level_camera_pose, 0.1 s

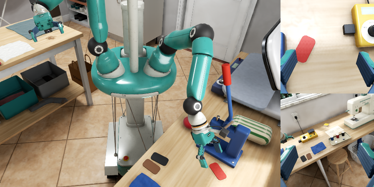R -369 359 790, 42 17 -89, -90 15 -40, 96. L 284 730 462, 37 79 -49, -72 -9 -68, 96. Camera 858, 0 64 77, 100 0 0
R408590448542517411410515460096 L571683365537579451428491432096

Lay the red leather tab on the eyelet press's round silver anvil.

L578690364547578459436498423096
